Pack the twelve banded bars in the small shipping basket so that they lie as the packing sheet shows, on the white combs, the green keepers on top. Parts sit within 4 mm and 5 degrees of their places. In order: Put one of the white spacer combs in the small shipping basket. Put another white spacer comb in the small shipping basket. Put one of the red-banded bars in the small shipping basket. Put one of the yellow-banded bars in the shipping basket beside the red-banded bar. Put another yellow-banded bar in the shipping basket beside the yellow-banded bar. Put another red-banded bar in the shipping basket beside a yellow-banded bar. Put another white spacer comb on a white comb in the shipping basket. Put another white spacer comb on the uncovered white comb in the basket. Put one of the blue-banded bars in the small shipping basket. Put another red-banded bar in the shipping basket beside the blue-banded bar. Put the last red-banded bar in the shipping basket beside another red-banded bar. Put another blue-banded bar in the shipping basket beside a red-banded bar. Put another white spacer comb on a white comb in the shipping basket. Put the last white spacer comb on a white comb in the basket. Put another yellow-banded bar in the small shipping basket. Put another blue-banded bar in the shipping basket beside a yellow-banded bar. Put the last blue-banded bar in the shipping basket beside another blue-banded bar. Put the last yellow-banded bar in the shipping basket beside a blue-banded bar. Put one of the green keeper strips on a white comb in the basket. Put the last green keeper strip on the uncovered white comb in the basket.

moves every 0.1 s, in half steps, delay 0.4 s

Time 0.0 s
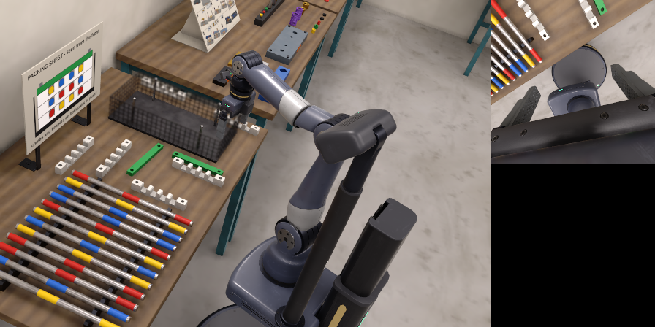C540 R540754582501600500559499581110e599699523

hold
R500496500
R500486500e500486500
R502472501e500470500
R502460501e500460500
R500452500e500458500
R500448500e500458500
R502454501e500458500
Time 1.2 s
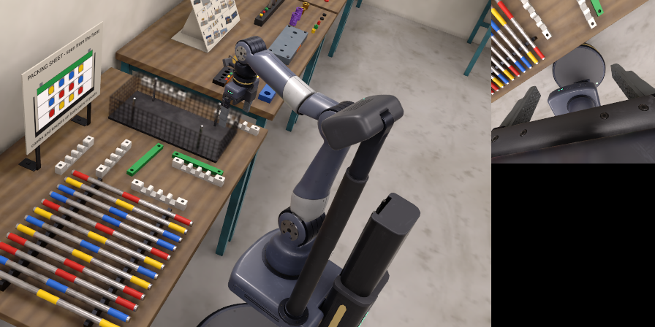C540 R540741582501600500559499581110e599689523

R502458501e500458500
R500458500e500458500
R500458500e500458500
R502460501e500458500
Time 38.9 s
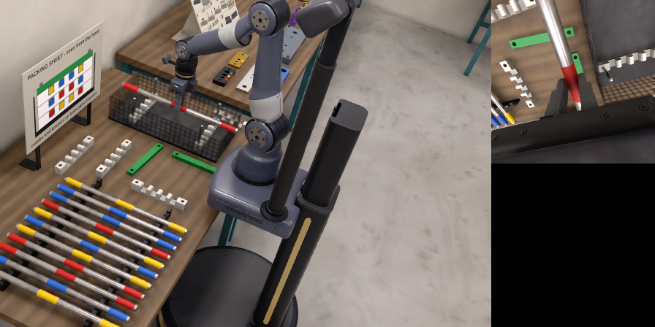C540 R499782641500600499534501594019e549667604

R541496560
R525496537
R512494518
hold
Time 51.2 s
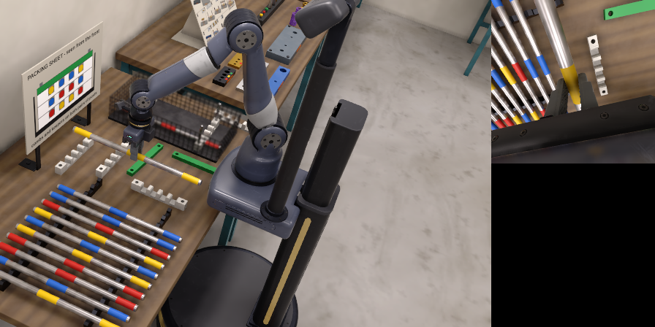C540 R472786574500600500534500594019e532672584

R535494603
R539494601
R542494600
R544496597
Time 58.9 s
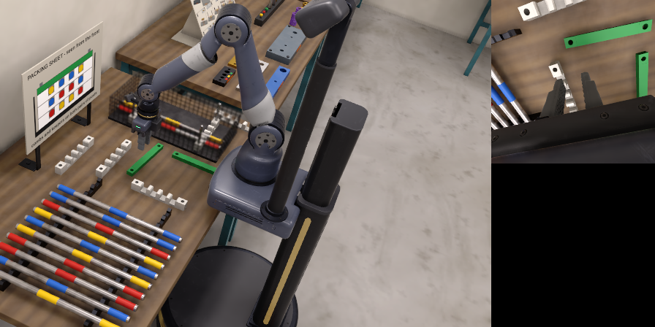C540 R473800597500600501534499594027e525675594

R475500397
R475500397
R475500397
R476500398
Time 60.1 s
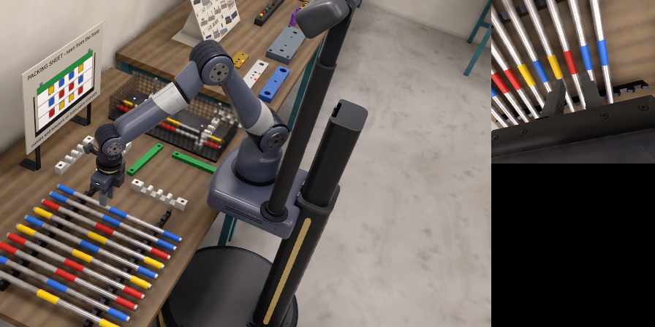C540 R456800529500600501534499594027e514688561

hold
hold
hold
hold
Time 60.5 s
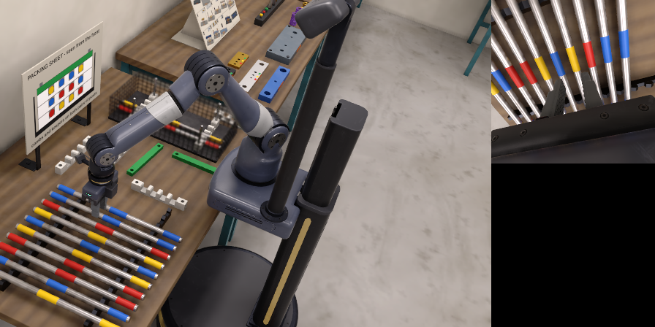C540 R454800520500600501534499594027e512692556

R502498504
R504498505
hold
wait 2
R502514501500500500504
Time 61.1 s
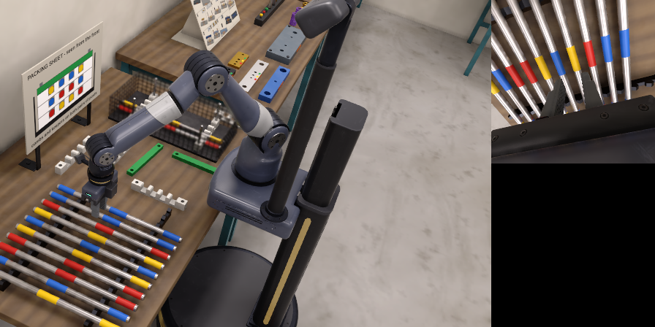C540 R454800520500600500534500594027e512692557

R502534501
R502560501
R500578500499500502500
R502584501
R502574501
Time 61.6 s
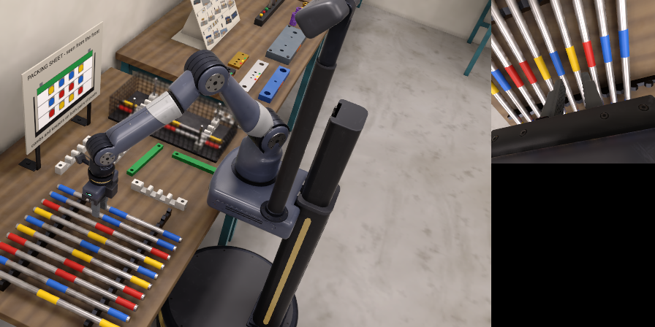C540 R454801520500600500534500594029e512693556

R502562501
R502548501
R502536501
R500526503
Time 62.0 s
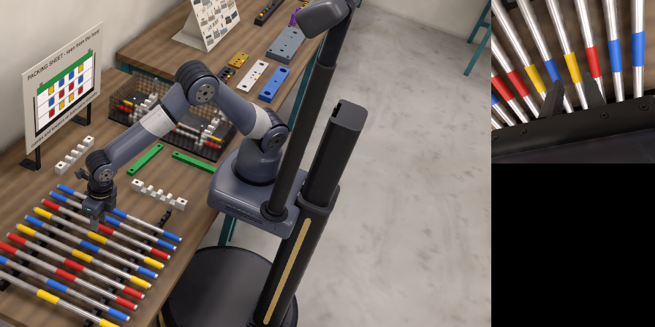C540 R454817520500600500534500594031e506700553

R500512503
hold
hold
hold
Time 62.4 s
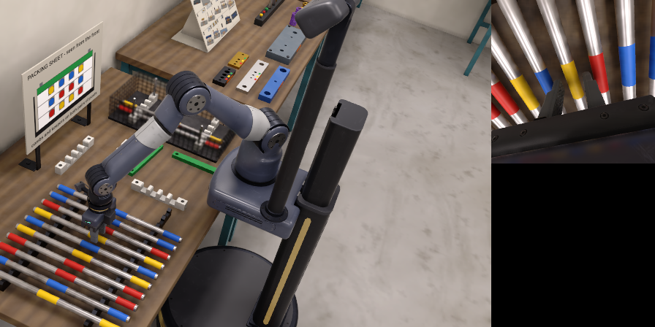C540 R454828520500600500534500594031e502707551

R502500501500500500469
hold
hold
hold
hold
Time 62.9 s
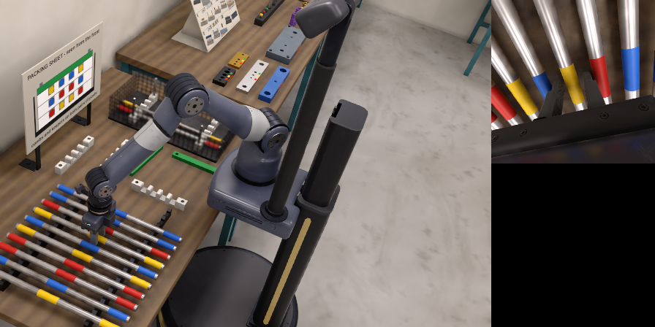C540 R454830520500600500534500594031e501708550

hold
R502488501
R502470501
R500442500
R500418500
R500414500
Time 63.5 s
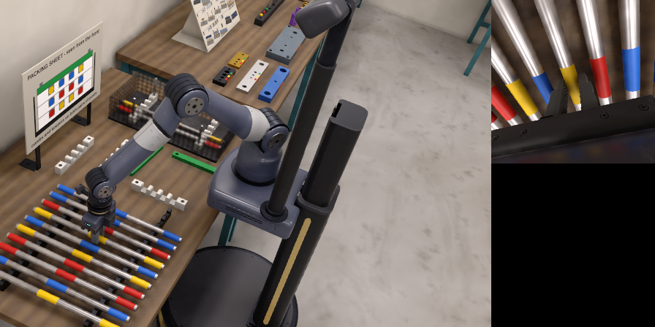C540 R454830520500600500534500594019e501708550

R503434500
R503462500
R502484501
hold
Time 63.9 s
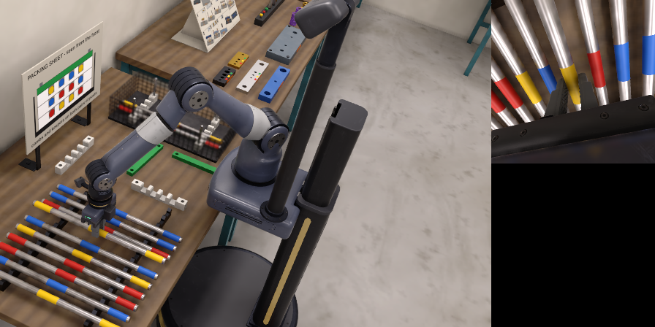C540 R454821520500600500534500594019e505702552

hold
hold
R502474501
R504450505
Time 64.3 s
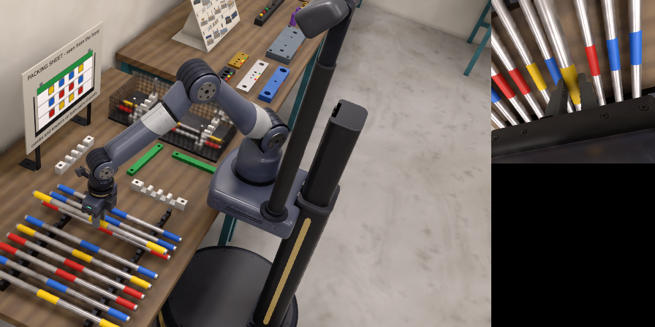C540 R454813520500600500534500594019e508698554

R507422517
R512408535
R517406556
R521420574
R526436589
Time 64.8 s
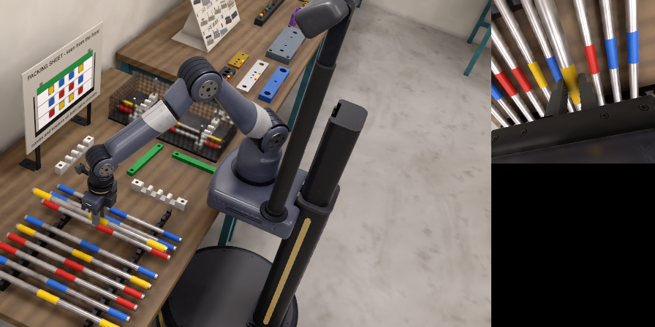C540 R454808520500600500534500594019e509696555

R529450598
R529464601
R531472605
R531482605
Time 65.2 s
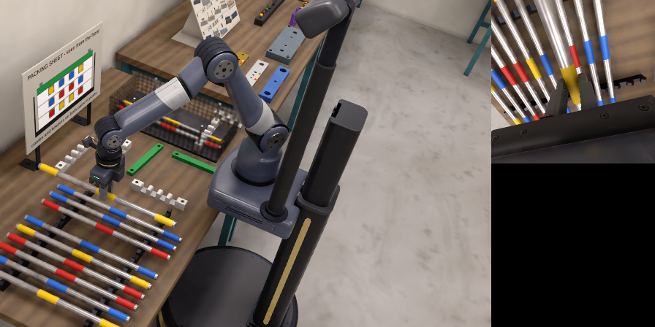C540 R457791531500600500534500594019e518683565

R532486608
R532490608
R535492607
R536494606
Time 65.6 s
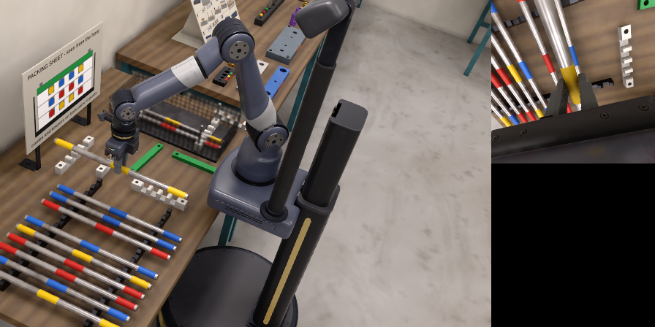C540 R463784553500600500534500594019e527675577

R540494606
R544494604
R545494603
R545494603
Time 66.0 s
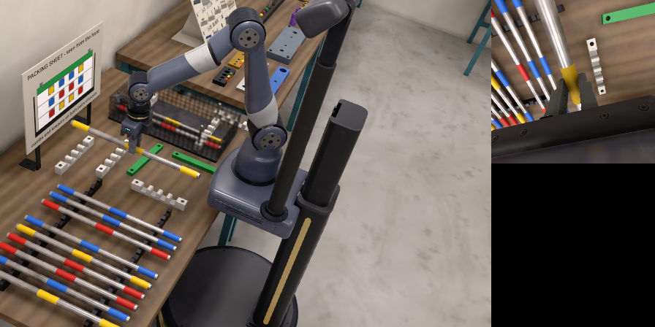C540 R470783576500600499534500594019e534670586

R547494604
R548492602
R551494602
R549494601502500501500
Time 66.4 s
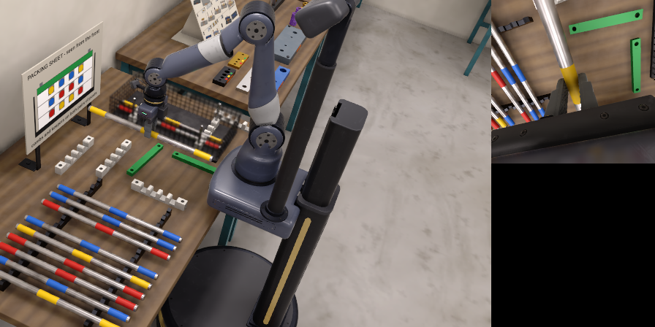C540 R479783598500600499534501594019e541668594

R550496599
R552494600
R552494600
R552494600
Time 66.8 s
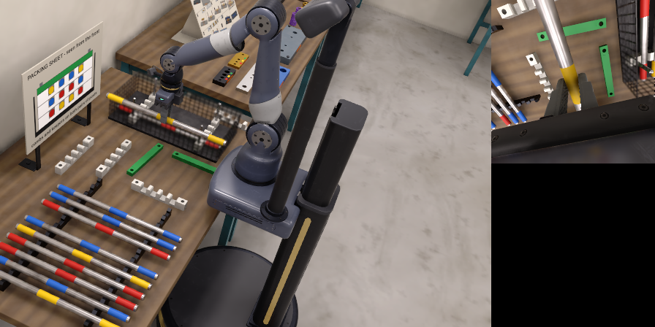C540 R489782619500600499534501594019e547666599

R553496598
R553496598
R551494597
R550494592
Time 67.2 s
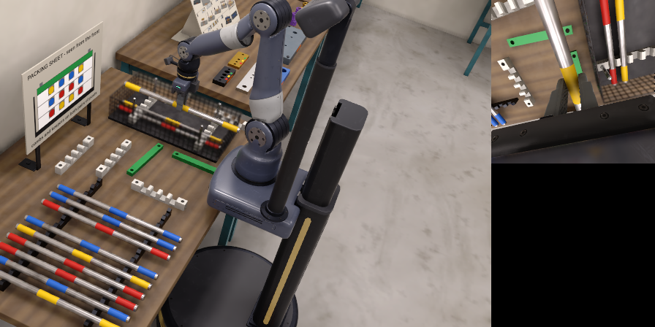C540 R500782641500600499534501594019e550666605

R547494582
R535494559
R521494537
R508494516
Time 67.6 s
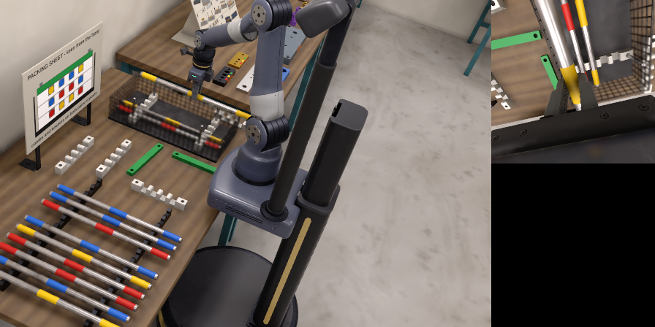C540 R511783661500600499534501594019e551668613

hold
R500494500
hold
hold
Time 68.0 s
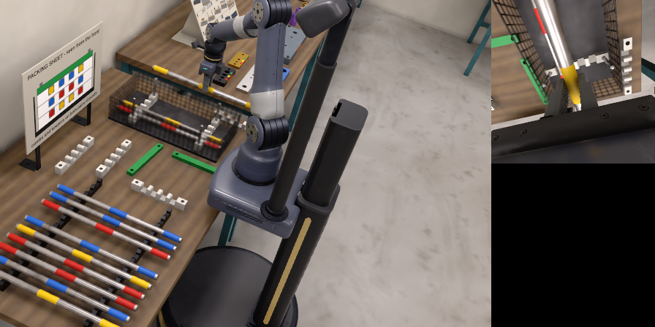C540 R519782675500600499534501594019e552670620

hold
R500494497
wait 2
R501494498
hold
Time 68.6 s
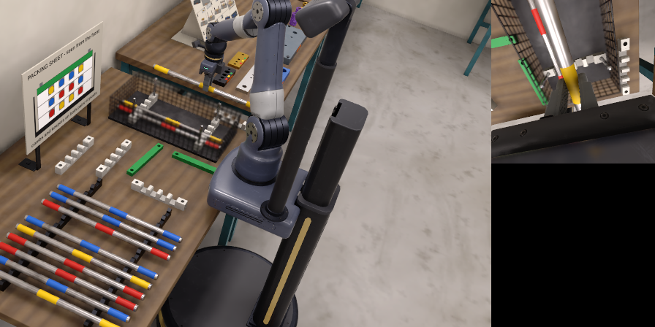C540 R519783675500600499534500594019e552670620

hold
R484498506
R464504516
R438516530
R421528535502500501500
R419548536
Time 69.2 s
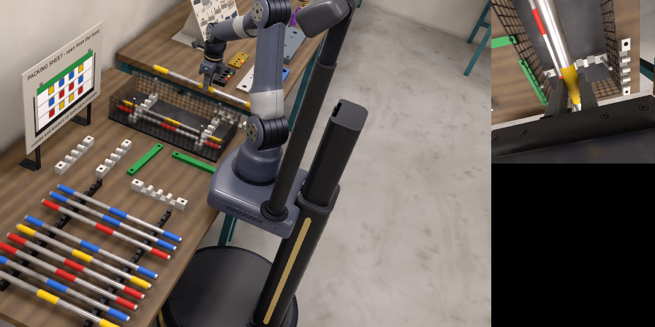C540 R518783675500600499534500594019e551670620

R432562530
R457570519
R483566507
R497562500
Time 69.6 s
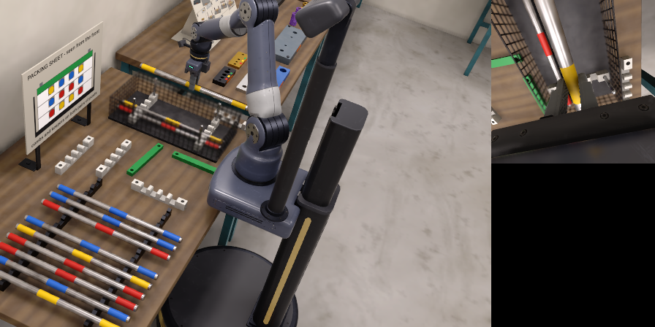C540 R504789682500600500534500594019e543675628

R501562498
R503566500
R504570498
R504564498
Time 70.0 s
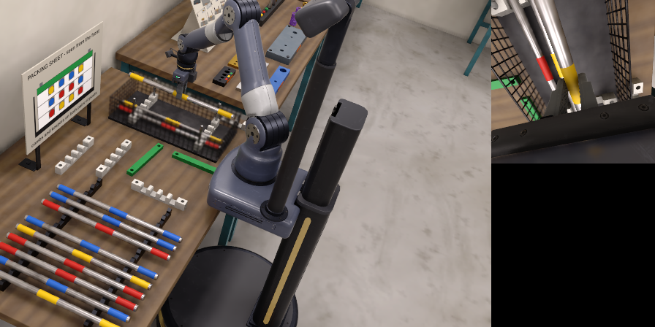C540 R496805686500600500534500594019e532685638

R502554497
R501538498
R503524500
R503508500
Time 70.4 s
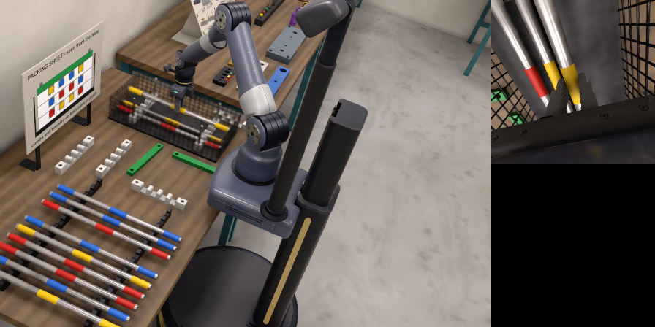C540 R496821686500600500534500594019e527694645

hold
R501496498
hold
R501502498500500500515
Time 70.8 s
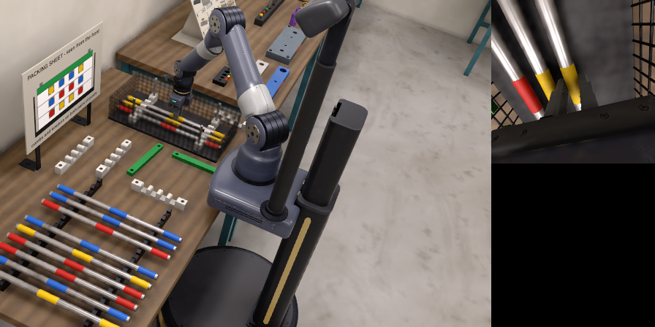C540 R496830686500600500534500594019e524700650

R501502498500500500508
hold
hold
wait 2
R501478498
